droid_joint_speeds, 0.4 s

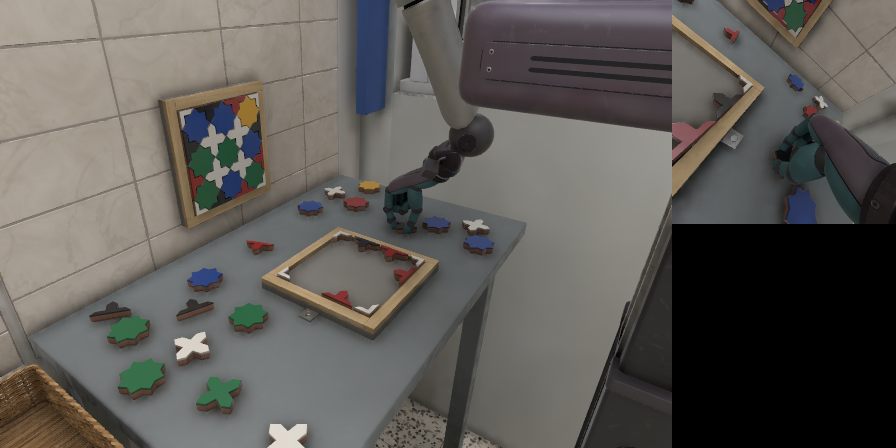R joints 24 91 -20 104 -36 -60 13, 363 -197 17, 0 0 -100, 100 1 0, 5, tips 15 34 125, 16 64 126, 7 44 74, -10 40 66, -21 39 60. Torso joints 971. Base. Camera -7 540 449, 52 -71 -47, -81 -59 -1

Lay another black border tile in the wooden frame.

[-0.01, -0.07, -0.01, 0.08, -0.02, -0.01, 0.01, 1.00, 0.002, 0.029, -0.014, 0.004, -0.030, -0.011, 0.002, 0.000, -0.007, 0.000, 0.000, -0.007, 0.002, 0.000, -0.008, 0.000, 0.000, 0.000, 0.000]
